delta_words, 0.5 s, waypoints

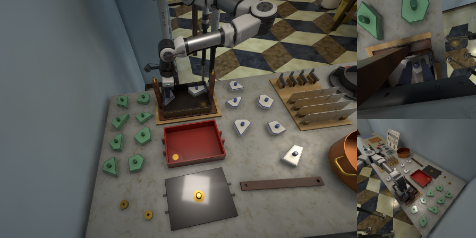R -106 567 539, -14 99 -2, -10 0 99, 24. Base. Camera 623, -8 83 56, 100 9 0

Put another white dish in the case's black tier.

R right 1 up 20 near 1 tipaway 0 close 3
